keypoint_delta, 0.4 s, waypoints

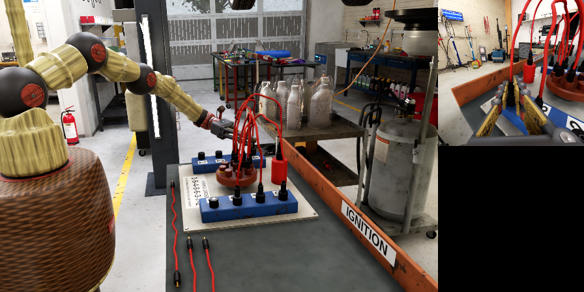R 111 438 1271, 75 19 -64, -64 -2 -76, 13. Base. Camera 548, -1 34 94, 100 4 0

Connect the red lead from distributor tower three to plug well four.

R499525494489506490507506510 B500500500
